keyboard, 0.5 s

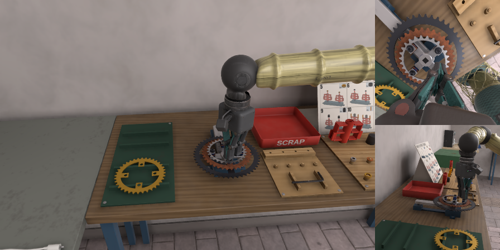R 119 461 569, 1 100 -1, 59 -1 -81, 0. Camera 558, -1 55 84, 100 2 0

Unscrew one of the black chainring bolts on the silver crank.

> a12 w4 k1 q57
